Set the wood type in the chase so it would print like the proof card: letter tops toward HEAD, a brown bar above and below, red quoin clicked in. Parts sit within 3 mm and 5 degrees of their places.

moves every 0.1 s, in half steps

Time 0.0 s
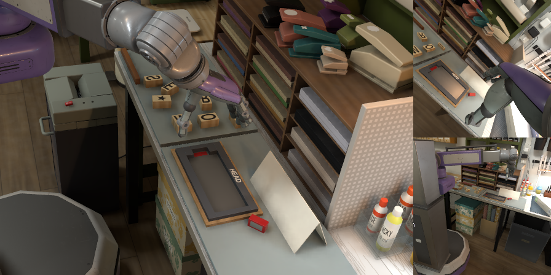C538 R516647451500600500587500550093t515490622i521603619m504605623r487605619l472601598e476600452

R500498502
R503498506500502500500
R505498513498506498500
R513498527496514498500
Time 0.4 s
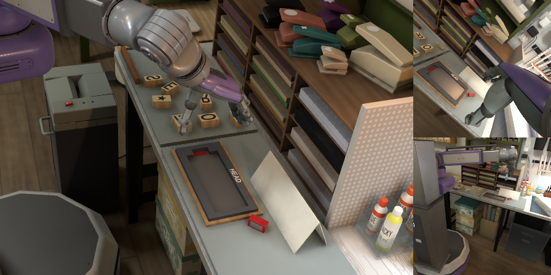C538 R517647453501600499588500547093t515490622i521603619m504605623r487605619l472601598e476600454

R520500538496522498500
R526500550494528497500
R530498557492532497500
R533498563492534497500
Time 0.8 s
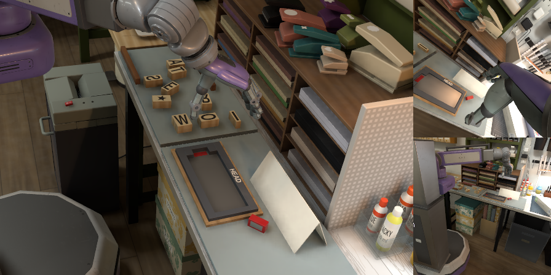C538 R523647464501600494597501526093t515490622i521603619m504605623r487605619l472601598e477600469

R535500563492536497500
R535500563490536497500
R535498563490536497500
R533498563492534499500
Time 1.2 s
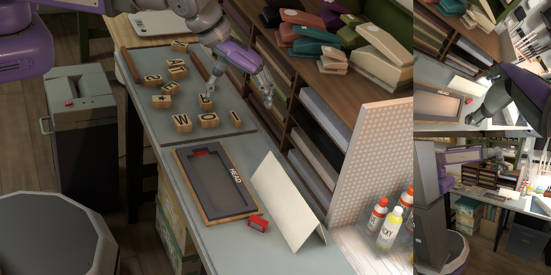C538 R531647477500599487600500498093t515490622i521603619m504605623r487605619l472602598e480601489

R535500563492534501500
R535500561490536501500
R535498563490536501500
R535498561492534501500
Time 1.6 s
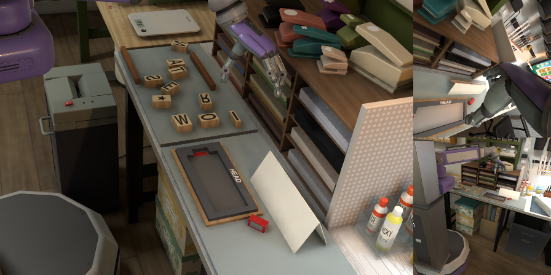C538 R539647490494598481596500472093t515490622i521603619m504605623r487605619l472602598e489601508

R537500560492536501500
R532500555492532503500
R527500547494526503500
R520500534496518502500
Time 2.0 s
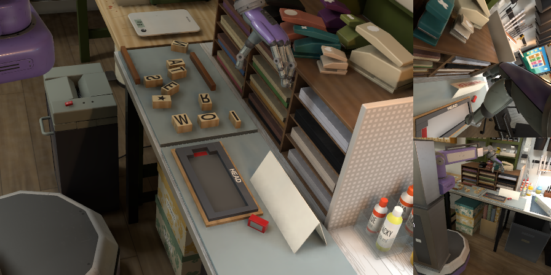C538 R545647501488597478587500451093t515490622i521603619m504605623r487605619l472602598e500601524

R513498523
R507498511
hold
hold
R498498500
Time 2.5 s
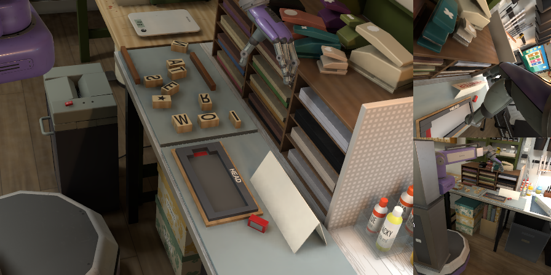C538 R547647504487597477587500450093t515490622i521603619m504605623r487605619l472602598e503601528

hold
hold
R498498500
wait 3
Rm500499500
Ri498500500m500485501r500493502l500498501
Ri496500500m500461494r500464501l501481507
Ri495500500m501442477r501442485l504457503
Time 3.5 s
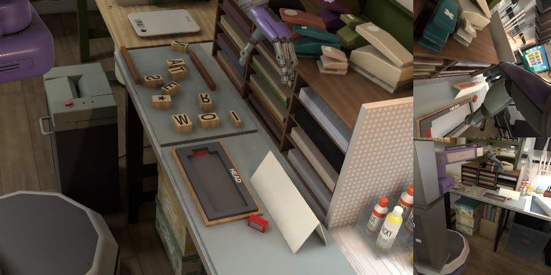C538 R546647504487597477587500450091t515490622i519603619m504589624r487595622l472597601e502601528

Rm502448466r503438464l509439482
Rm502469470r504460461l509451468
Ri499500500r503483471
Rm501497493r501496487l503492483
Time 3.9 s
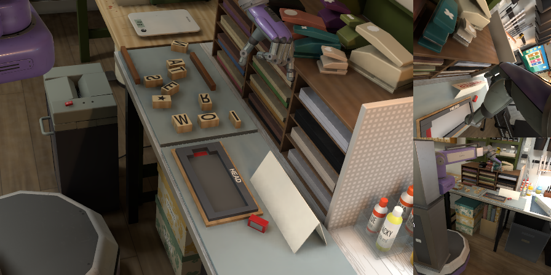C538 R546647504487597477587500450065t515490622i516603619m506537589r491532584l480534578e502601528

Rl502498494
R498492500r500500498
R498480500r500500498l501500498e500480500
R500464498l501500499e500464500
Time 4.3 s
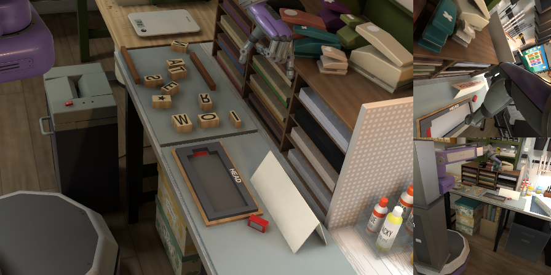C538 R546645504487597477587500450065t515490622i516603619m507536587r491532579l481532572e502599528

R500454498e500454500
R498452500e500454500
R498454500e500456500
R500466500e500466500
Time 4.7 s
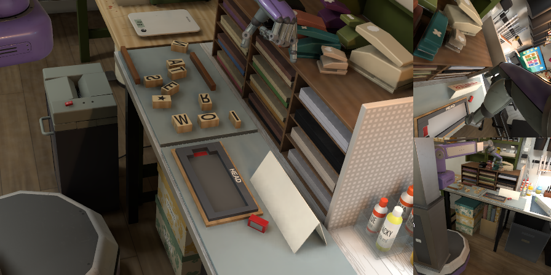C538 R546635504487597477587500450065t515490622i516603619m507536587r491532578l482532571e502589528

R500482500
hold
hold
hold
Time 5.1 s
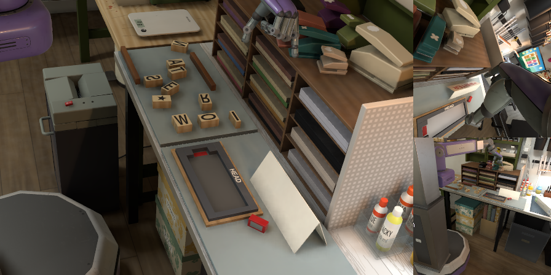C538 R546633504487597477587500450065t515490622i516603619m507536587r491532578l482532571e502587528

hold
B498500500
B490500500
B476500500
B463500499
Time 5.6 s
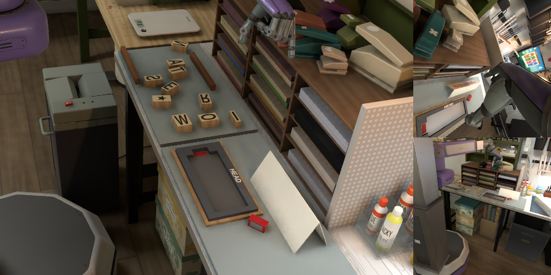C538 R543633502487596477587500450065t515490622i516603619m507536587r491532578l482532571e498587525

B453500499
B445500500
B440500500
B441499499
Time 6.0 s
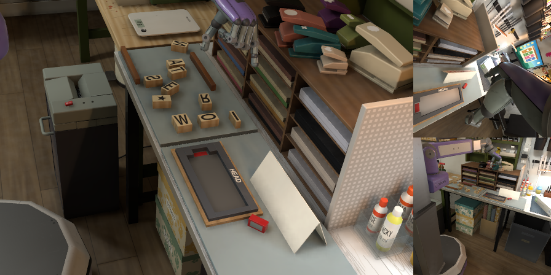C538 R522633489487597477587500450065t515490622i516603619m507536587r491532578l482532571e477587514

B444499499
B449500499
B459500499
B470500500
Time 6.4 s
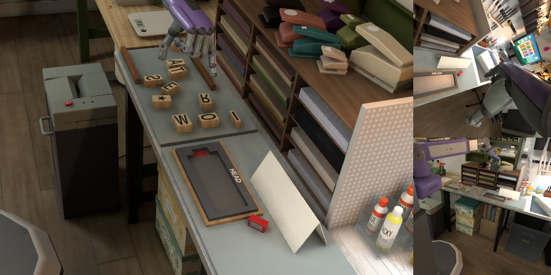C538 R502632477487597478586500450065t515490622i516603619m507536587r491532578l482532571e458587502

B484500500
hold
hold
hold
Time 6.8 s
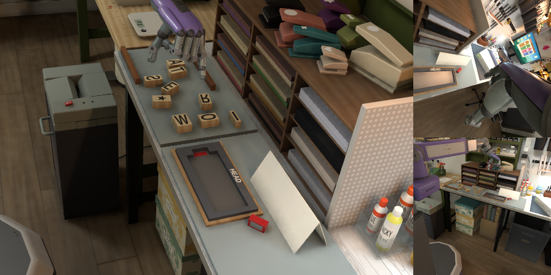C538 R499633476487597478586500450065t515490622i516603619m507536587r491532578l482532571e455587500

hold
hold
R499504510500498500500t500504500i500497501
R503512526502494498500t500507500i500494502
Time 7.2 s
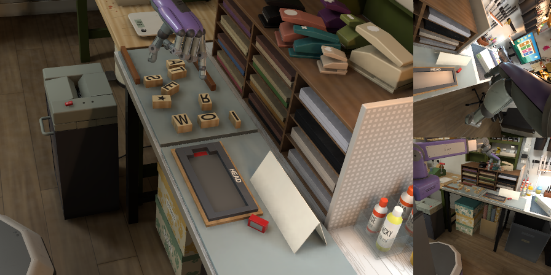C538 R499633476487597477587500450064t515491622i516603619m507536587r491532578l482532571e455587501

R505522546502490498500t500510500i500491503
R506530560504488498500t500511500i499490503
R508538576504486498500t500511500i499490502
R507544586504482498500t500511500i500489502
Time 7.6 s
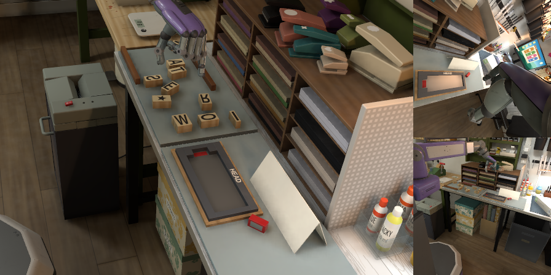C538 R501640489490597478591499458046t515503622i515591622m507536587r491532578l482532571e454593509

R510546589506480495500t500510500i500489501
R510548591508480495500t500508500i500489501
R510546591508482497500t500506500i500489500
R510544589506482497500t500504500i500489500
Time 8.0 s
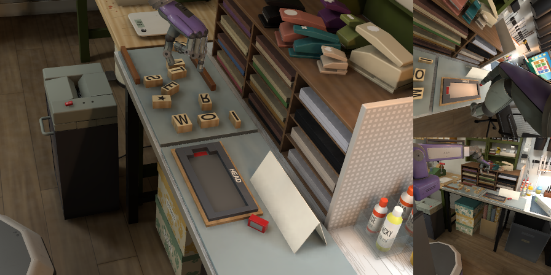C538 R503650509496598481596498471028t515514622i515578623m507536587r491532578l482532571e453601521

R510546589506482497500t500505500i500493500
R510546589508480497500t500506500i500493500
R510546587508480497500t500508500i500494500
R510548587506482497500t500508500
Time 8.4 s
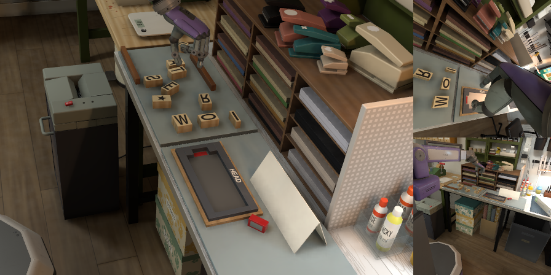C538 R506661529500599484599497485017t515521622i515568623m507536587r491532578l482532571e453610532

R512546587506482497500t500505500i500498500
R512544587508480497500t500505500
R510546589508480497500t500503499i500496500
R510546587508482499500t501514496i502485497m500499497r500499497l501500498
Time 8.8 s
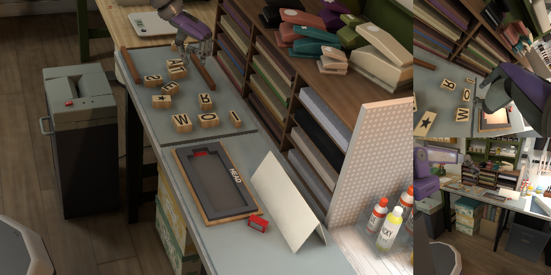C538 R509671549504599488600496499009t515527622i515565623m507536587r491532578l482532571e455619544

R512546587508482499500t500501500i500499500m499500500r500499500l501500500
R512544587508482499500t499499501i499505501m500500501
R512544587506480499500t499495502r500500501
R512546589506480499500
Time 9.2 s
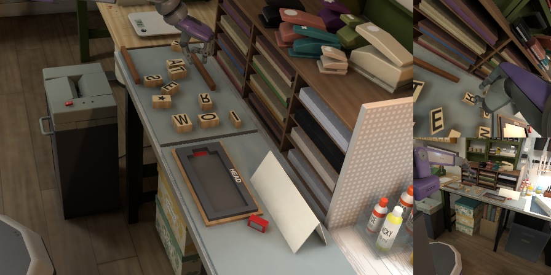C538 R511682569506600493599495513006t515529622i515565623m506536587r491531578l482532570e459628556

R512546587508482499500
R512544587508482499500
R512546589508480499500
R511544585508482499500
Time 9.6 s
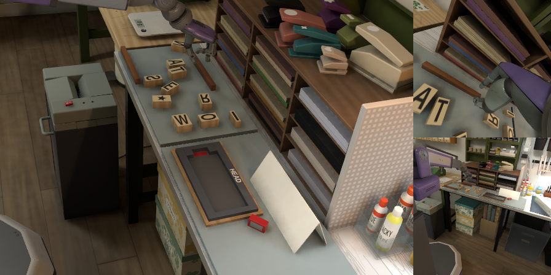C538 R514692589507600499596494527007t515529622i515566623m507536587r492531578l482532571e463637568

R508536570506486499500
R508526553504490500500
R505514532502494500500
R501506512
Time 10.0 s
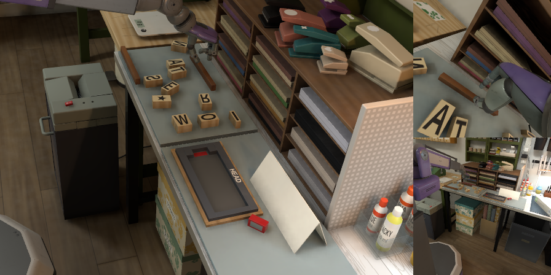C538 R516699602507600502594493534007t515529622i515566623m507536587r492531578l482532571e466644576

hold
R500498498502500500500
R500498498
hold
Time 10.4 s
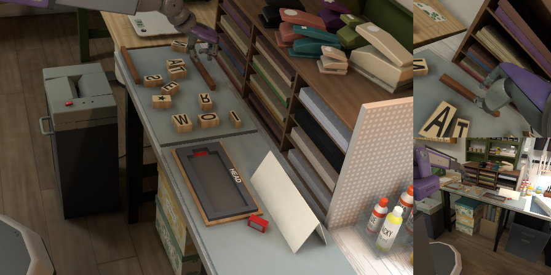C538 R516699602507600502594493535007t515529622i515566623m507536587r492531578l482532571e466644576

hold
hold
R500498496
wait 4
R500496498
hold
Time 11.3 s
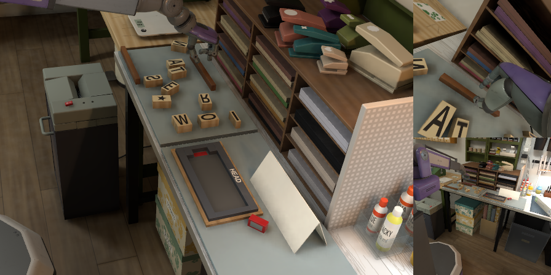C538 R516699602507600502594493535007t515529622i515566623m507536587r492531578l482532571e467644576

R500498498
hold
R500504496
R497518494
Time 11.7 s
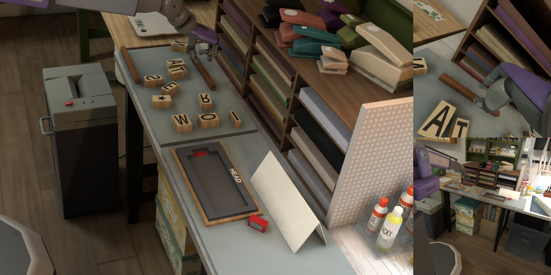C538 R516700602507600502594493535007t515529622i515566623m507536587r492531578l482532571e467644576

R497528492
R498526496
R498520498
R500514498
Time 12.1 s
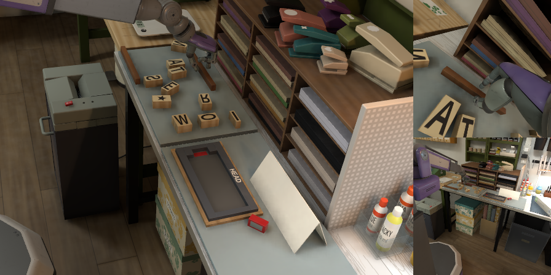C538 R515706601507600502594493535007t515529622i515566623m507536587r492531578l482532571e466649575

R500506498
hold
hold
Rt500503500i500498500
Rt500507499i501495499
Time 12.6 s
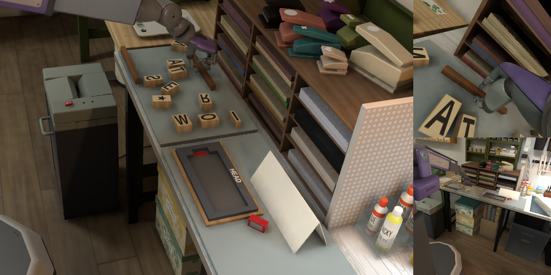C538 R516707601507600502594493535006t515530622i515565623m507536587r492531578l482532571e467650575

Ri501495499
Rt500505500
Rt500503500i499502500
Rt500501499i499503500m500500499r500500499
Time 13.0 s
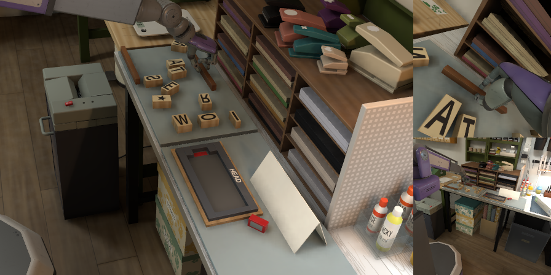C538 R516707601507600502594493535000t515535622i516563622m507536587r492531578l482532571e467650575

Rt501505498i500498500m500499497r500499497l501500498
Rt501510496i501492499m500498496r500499496l502499496
Rm500498496r500499496
R500490498t501510497i501490498m500498496r500499496l502499496
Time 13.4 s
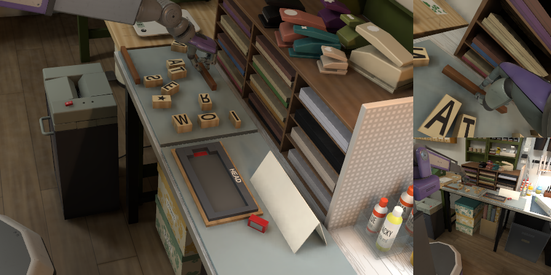C538 R516706601507600502594493535000t515538621i516562622m507534583r492530575l483531567e467650575

R500480498t501511497i502489498m500498496r500499496l501499496
R500470498t501512496m500498496r500499496l501499496
R499462494t501513496m500499496r500499496l501499496
R501462470i501491498m500499496r500499496l501500497
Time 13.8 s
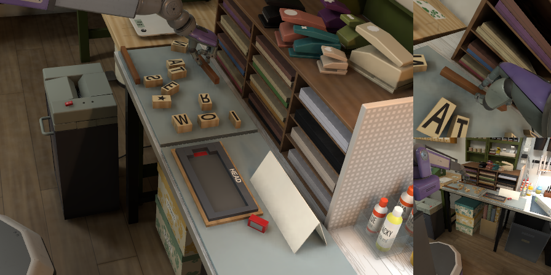C538 R516700600507600502594493535000t515537622i517561622m507533579r492529571l484530562e466645575

R506464441t502513495m500499496r500499496l501500497
R511474416498500500500m500499496r500499496
R513488400m500499496r500499496l500501498
R513496394
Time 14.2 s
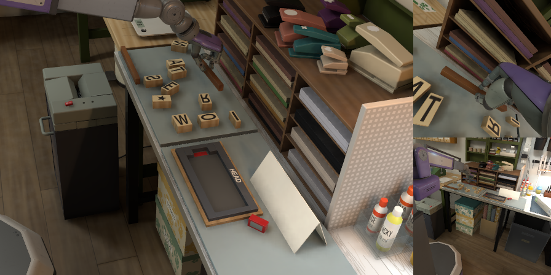C538 R518696581507600502594493535000t515537622i516561622m507532574r492528567l484530558e467641561

R513498394m500500497r500500497l500501499
R513498394498500498500
R513498394
R513498394m500501498r500501498
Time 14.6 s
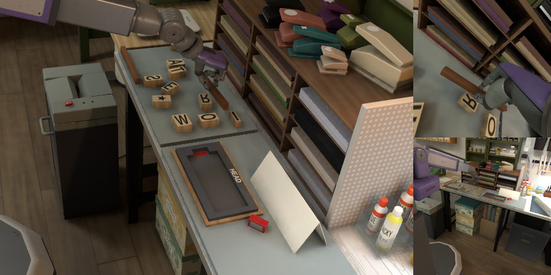C538 R521696558507600501593493535000t515537622i516561622m507532572r492528565l483531557e469640541

R515498394498500500500
R515500394
R513500394
R513498394498500498500
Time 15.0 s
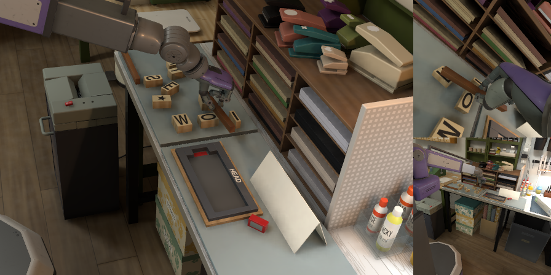C538 R524696535507600501593493535000t515537622i516561622m507533570r492529565l483531557e472641522

R513496396
R513498394496502500500
R513500396
R515498396
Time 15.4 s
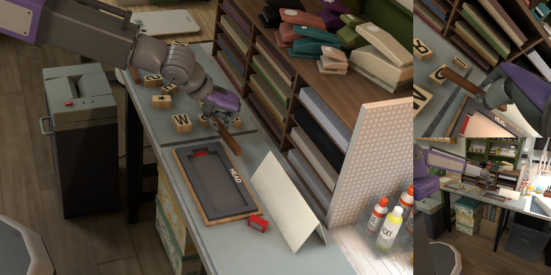C538 R527696512507600499594493535000t515537622i516561622m507533570r492529565l483531557e474641503

R513498394498500498500
R513500396
R513502398
R511504414498500500500
